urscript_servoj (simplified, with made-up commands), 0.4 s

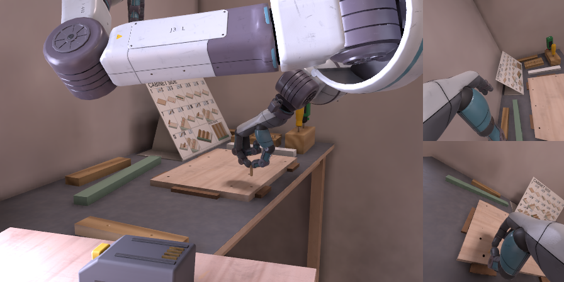R joints 102 28 -103 135 34 -88 97, 488 68 921, 0 0 -100, 97 24 0, 0, tips 24 46 133, 28 67 136, 9 55 81. L joints 96 47 -33 99 75 -99 11, 734 280 1312, 0 0 -100, -87 49 0, 119, tips 21 14 152, 30 -130 154, 6 -130 154. Torso joints 483. Base. Camera -449 855 1259, 80 -56 -21, -57 -82 0
right: servoj([1.7736, 0.4938, -1.7930, 2.3508, 0.5854, -1.5425, 1.6971])
right: rq_move(255)
right: set_thumb([0.024, 0.046, 0.133])
right: set_index([0.028, 0.067, 0.136])
right: set_middle([0.009, 0.055, 0.081])
left: servoj([1.6803, 0.8178, -0.5816, 1.7355, 1.3062, -1.7336, 0.1884])
left: rq_move(0)
left: set_thumb([0.021, 0.014, 0.152])
left: set_index([0.030, -0.130, 0.154])
left: set_middle([0.006, -0.130, 0.154])
set_torso([0.483])
set_base([0.000, 0.000, 0.0000])

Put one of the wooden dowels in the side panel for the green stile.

right: servoj([1.7575, 0.4939, -1.8011, 2.3428, 0.5675, -1.5341, 1.6970])
right: set_thumb([0.025, 0.049, 0.131])
right: set_index([0.028, 0.065, 0.134])
right: set_middle([0.009, 0.054, 0.082])
left: set_thumb([0.021, 0.013, 0.152])
